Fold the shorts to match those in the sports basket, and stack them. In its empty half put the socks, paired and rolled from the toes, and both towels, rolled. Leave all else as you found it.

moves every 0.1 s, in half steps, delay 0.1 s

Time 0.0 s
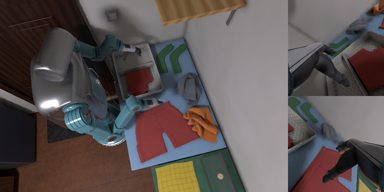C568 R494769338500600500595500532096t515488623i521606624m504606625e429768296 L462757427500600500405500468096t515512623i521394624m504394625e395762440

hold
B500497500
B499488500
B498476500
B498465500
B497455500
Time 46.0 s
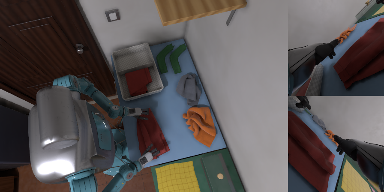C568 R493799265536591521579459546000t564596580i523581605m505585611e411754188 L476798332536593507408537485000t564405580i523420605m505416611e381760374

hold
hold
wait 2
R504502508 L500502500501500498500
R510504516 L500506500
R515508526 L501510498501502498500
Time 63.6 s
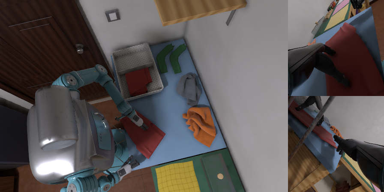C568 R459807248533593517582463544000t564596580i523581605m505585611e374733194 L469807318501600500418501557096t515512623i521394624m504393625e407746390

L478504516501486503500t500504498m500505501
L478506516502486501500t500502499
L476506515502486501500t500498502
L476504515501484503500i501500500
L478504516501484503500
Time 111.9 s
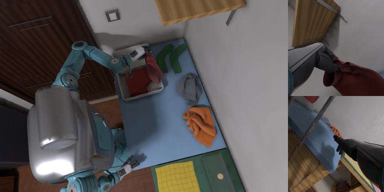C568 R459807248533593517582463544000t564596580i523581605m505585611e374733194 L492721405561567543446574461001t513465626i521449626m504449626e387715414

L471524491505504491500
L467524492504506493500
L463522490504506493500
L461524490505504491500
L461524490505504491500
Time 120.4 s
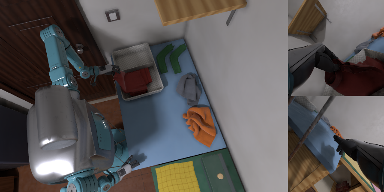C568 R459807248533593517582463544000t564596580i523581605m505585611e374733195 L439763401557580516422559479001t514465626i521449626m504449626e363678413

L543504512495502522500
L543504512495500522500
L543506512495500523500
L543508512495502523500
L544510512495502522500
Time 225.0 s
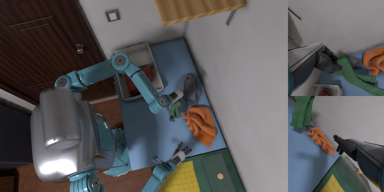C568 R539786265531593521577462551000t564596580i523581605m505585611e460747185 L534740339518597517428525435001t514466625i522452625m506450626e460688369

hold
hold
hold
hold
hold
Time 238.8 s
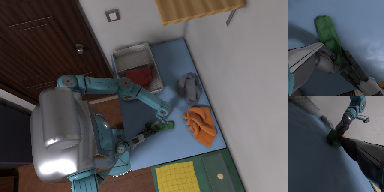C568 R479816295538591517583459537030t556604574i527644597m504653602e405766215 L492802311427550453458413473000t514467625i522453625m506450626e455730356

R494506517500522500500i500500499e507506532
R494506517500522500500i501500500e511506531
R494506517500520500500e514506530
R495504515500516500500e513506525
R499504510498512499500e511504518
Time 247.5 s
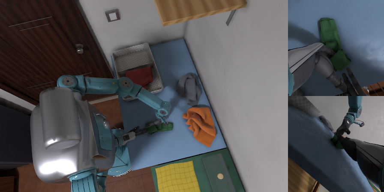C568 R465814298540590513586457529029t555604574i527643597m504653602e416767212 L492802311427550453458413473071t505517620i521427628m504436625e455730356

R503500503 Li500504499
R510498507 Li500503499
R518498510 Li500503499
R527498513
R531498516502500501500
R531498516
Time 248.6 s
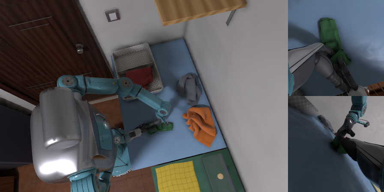C568 R476815304540591514586457529029t555604574i527643597m504653602e422769219 L492802311427550453458413473068t505517620i521432626m504436625e455730356

hold
hold
hold
L507494504500502500500
L514490509503502497500
L527486515507502490500
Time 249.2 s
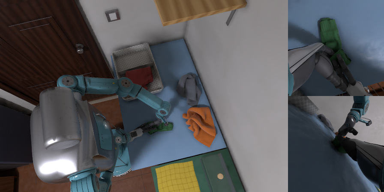C568 R477816304540590514586457529029t555604574i527643597m504653602e423769219 L492802312427550453458413473068t505517620i521432626m504436625e455729356

L536488520509500484500
L539488523510500482500
L534488524510502482500
L528486524511506480500
L524484524511508478500
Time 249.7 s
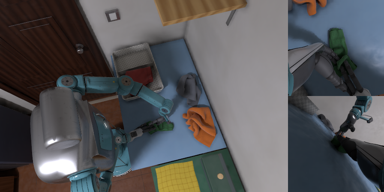C568 R477816304540590514586457529029t555604574i527643596m504653602e423769219 L502799318435564460445423467069t505517620i521432626m504435626e456725359

L519480525511510478500
L517476526511512478500e502472539
L513476525511512478500
L509474526511512478500
L503476522509510484500
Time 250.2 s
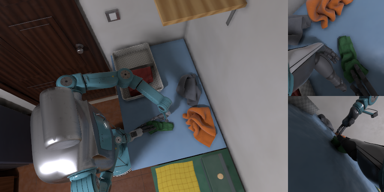C568 R477816304540590514586457529029t555604574i527643596m504653602e423769219 L507794325446580473428440466069t505517620i521432626m504435626e456718369

L501482515506506487500
L502490507
hold
L500500500
hold
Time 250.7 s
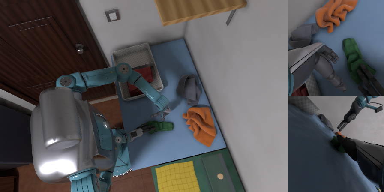C568 R477816304540590514586457529029t555604574i527643596m504653602e423769219 L507791328451585478422447466069t505517620i521432626m504435626e455716373

hold
L501498504502506494500t510479504i500479499m500481500
L501494509504512489500t511484504i500474499m500473500
L503488518504516480500t509492503i500472499m500469499
L504486520504520474500
L503486522505522472500i500493500
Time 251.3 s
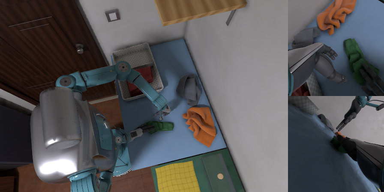C568 R477816304540590514586457529029t555604574i527643596m504653602e423769219 L508789331459590485415456472083t515503624i521404625m504406626e453715379

L502488520505524472500m500497500
L504490520505524472500
L504492520505524472500
L505492518505522472500
L503494516505522472500e475496532
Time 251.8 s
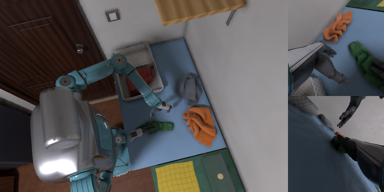C568 R477816304540590514586457529029t555604574i527643596m504653602e423769219 L510787336479598495403478489090t515506624i521400625m504401625e448713387

L503496516503522472500e475498532
L506498514501524471500
L506502514497524472500
L507500517492522472500
L505502516490522474500
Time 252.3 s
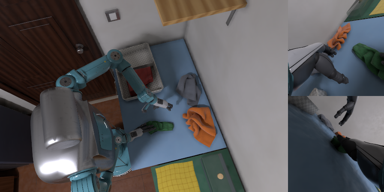C568 R477816304540590514586457529029t555604574i527643596m504653602e423770219 L512786340507600498401507512090t515506624i521401626m504401625e438715397

L506502514490522474500
L508504515490522474500
L507506517490522472500
L508506515490522472500
L508508515488522473500
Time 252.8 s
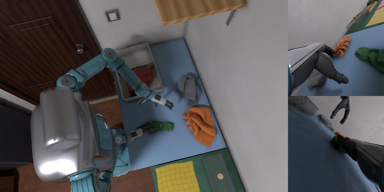C568 R477816304540591514586457529029t555604574i527643596m504653602e423770219 L515786343527595487409530528090t515506624i521401626m504401625e429720402

L510508514488522473500
L508510513490524472500
L508512513490522472500
L509514511490522474500
L508512509492518479500
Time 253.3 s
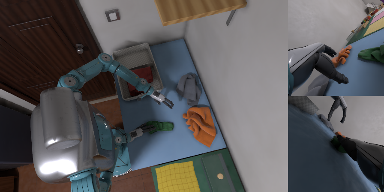C568 R477816304540591514586457529029t555604574i527643596m504653602e423770219 L518788347547583469429556543090t515506624i521401626m504401625e419736399

L506508506493512483500
L504504501
L502502501499502497500
hold
hold
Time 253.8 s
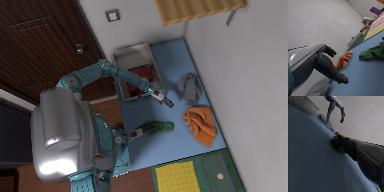C568 R477816304540590514586457529029t555604574i527643596m504653602e423770219 L519790348552577462438564546090t515506624i521401626m504401625e418740396

hold
R504500501
R508500502500502500500
R511500504500504500500
R513502504
R515502505499504502500
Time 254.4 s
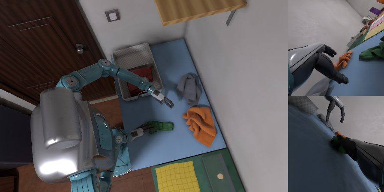C568 R479816305540590513586457527029t555604574i527643596m504653602e423770221 L519790348552577462438564546090t515506624i521401626m504401625e418740396

R516502503
R515500505500504500500
R515500505
R513500504500504500500
R510502501
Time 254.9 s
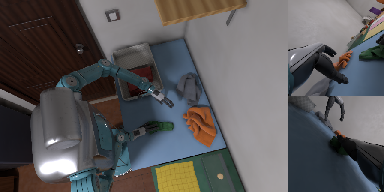C568 R482817306540591512587458525029t555604574i527643596m504653602e424770223 L519790348552577462438564546090t515506624i521401626m504401625e418740396

hold
hold
hold
R500502500499500497500
R502506501499500496500
R502510501501500496500
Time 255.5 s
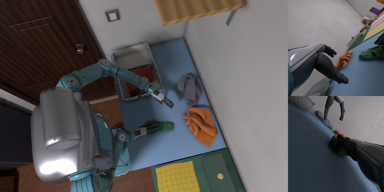C568 R484817306541590511587457524029t555604574i527643596m504653602e425770224 L519790348552577462438564546090t515506624i521401626m504401625e418740396

R504512501502500494500
R504512499502500494500
R504514499502498494500
R503512499502498494500
R502508501501500496500
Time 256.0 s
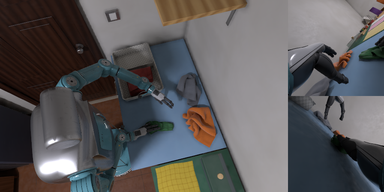C568 R485820306545588513585453524029t555604574i527643596m504653602e426770225 L519790348552577462438564546090t515506624i521401626m504401625e418740396

R500504500
R500502500
hold
hold
R504500501
R508500501
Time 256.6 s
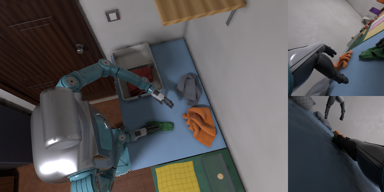C568 R485821306547587513584452524029t555604574i527643596m504653602e426770225 L519790348552577462438564546090t515506624i521401626m504401625e418740396

R514500502
R516500501
R518500504e517498506
R518502504
R518502502
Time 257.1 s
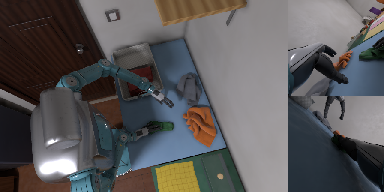C568 R488821307547588513584452524029t555604574i527643596m504653602e428770226 L519790348552577462438564546090t515506624i521401626m504401625e418740396

R518500502
R516500503
R510500501
hold
hold
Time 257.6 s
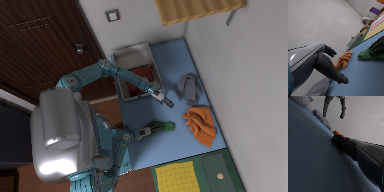C568 R493821307547588513584452524029t555604574i527643596m504653602e431770227 L519790348552577462438564546090t515506624i521401626m504401625e418740396

hold
R504500501
R510500501
R514500502500502500500
R516500503
R518498504
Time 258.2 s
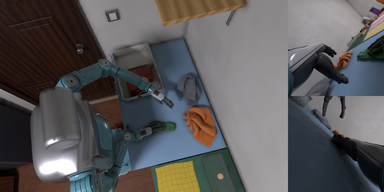C568 R495821308547588513584452523029t555604574i527643596m504653602e432770228 L519790348552577462438564546090t515506624i521401626m504401625e418740396

R520498504
R520500502500502500500
R520500502
R520500504
R518498504
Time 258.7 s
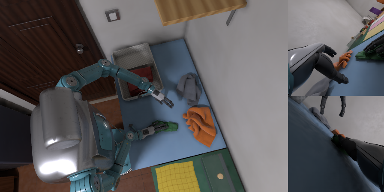C568 R500821308547587512585451522029t555604574i527643596m504653602e435770230 L519790348552577462438564546090t515506624i521401626m504401625e418740396

R514500502
R510500501
hold
hold
hold
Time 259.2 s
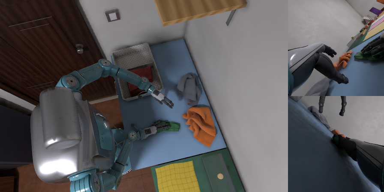C568 R503821309547587512585452522029t555604574i527643596m504653602e436769231 L519790348552577462438564546090t515506624i521401626m504401625e418740396

R500486500
R498468499499502504500
R498450499498502508500
R500440500497502510500e502500492
R504434501496502513500e511500499
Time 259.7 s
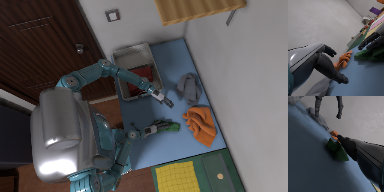C568 R502813309544589511586455522029t555604574i527643596m504653602e435770230 L519790348552577462438564546090t515506624i521401626m504401625e418740396

R510432503495504515500e513498513
R515432507496506518500e517496524 L500500500
R516432509496506518500
R522432511496504520500e536492537
R524434512496504518500e556486535
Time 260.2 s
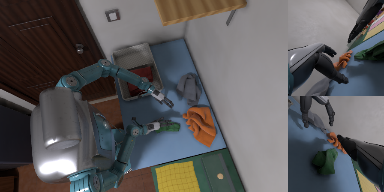C568 R505794310528596506594471519029t555604574i527643596m504653602e441768235 L519790348552577462438564546090t515506624i521401626m504401625e418740396

R524446512496504513500e553484530
R516462509497504510500e543484522
R509480505498502506500e526490510
hold
hold
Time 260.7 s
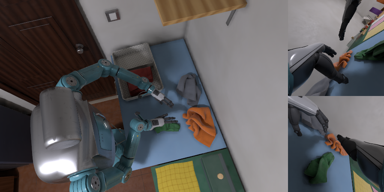C568 R509786312521598503596479518029t555604574i527643596m504653602e450765240 L519790348552577462438564546090t515506624i521401626m504401625e418740396

hold
Rt503498501i500499502
Rt519481512i498491511m500494506
Rt522453530i496478520m500481515
Rt501424544i495468523m500466520
Rt457409541i497476516m500464517
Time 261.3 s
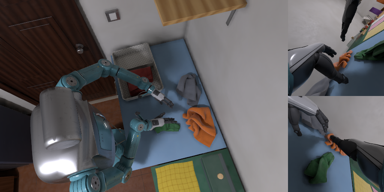C568 R509786312521598503596479518044t576577592i524629611m504641613e450765240 L519790348552577462438564546090t515506624i521401626m504401625e418740396

Rt445427523i498482509m500475509
Rt453455505m500485503
Rt477479497
Rt489491498
hold
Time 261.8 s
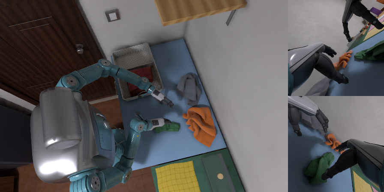C568 R509786312521598503596479518096t519490624i521606624m504607625e450765240 L519790348552577462438564546090t515506624i521401626m504401625e418740396

hold
hold
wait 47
R497506501501502504500
R492512504499504510500
R486520504499506516500
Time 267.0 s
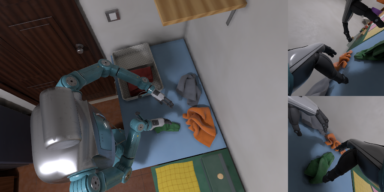C568 R508787312519598503597481517096t515488623i521606624m504607625e450765241 L519790348552577462438564546090t515506624i521401626m504401625e418740396

R486528506498506518500
R487532506498506520500e508496513
R492534504498506520500e522492505
R497534501500504515500e516494501
R500536500499504508500
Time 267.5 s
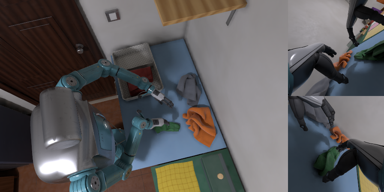C568 R505794313503600500599497512096t515488623i521606624m504607625e452764244 L519790348552577463438564546090t515506624i521401626m504401625e418740396

R500536500499502504500
R502536501
R504530499
R504522499
R502512501
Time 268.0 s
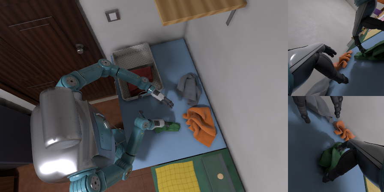C568 R505803313500600500599500511096t515488623i521606624m504607625e451764244 L519790348552577462438564546090t515506624i521401626m504401625e418740396

hold
hold
R500500500
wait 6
Rt500510502i500492501m500496500
R498502499t500515502i500486501m500490500
R496502499t500517501i500485501m500488500
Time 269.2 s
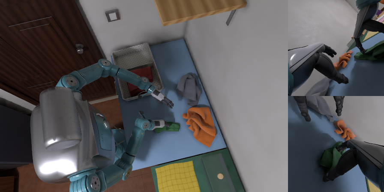C568 R505804313500600500599500511096t515492624i521601625m504605625e451765244 L519790348552577462438564546090t515506624i521401626m504401625e418740396

R496502499t500512500i500488500m500488500
R496502501t500509500i500495500m500488500
Ri500495500m500489500
R496502501t500509500i500496500m500499500
R496504499t501519498i500488500m500498500
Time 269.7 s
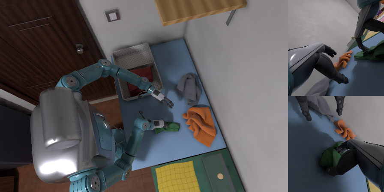C568 R504805313500600500599500511060t515510625i521585625m505586625e450765244 L519790348552577462438564546090t515506624i521401626m504401625e418740396

Rt501528495i500482498m500495499
R498502499t501520496i500486498
R497502501t500509498i500492499m500493499
R496502501t500499501m500494500
R496502499t499495502i500501501m500496500
